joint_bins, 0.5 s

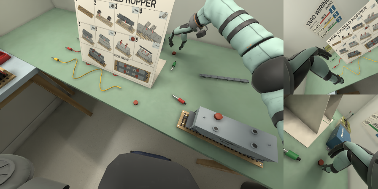R joints 97 28 -51 39 115 -80 -18, 724 -47 847, 0 1 -100, 42 91 1, 33, tips 12 16 105, 18 62 106, 4 62 106. L joints 54 107 11 93 145 -120 56, 455 433 1148, 0 0 -100, -100 10 0, 72, tips 13 3 104, 17 -82 105, 3 -82 105. Torso joints 118. Base. Camera 228 18 1200, 47 14 -87, 18 -98 -6

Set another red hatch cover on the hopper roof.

118 124 128 128 121 139 119 105 128 128 128 128 128 128 128 128 128 128 128 129 128 128 127 129 230 128 128 128 128 128 128 128 128 128 128 128 128 128
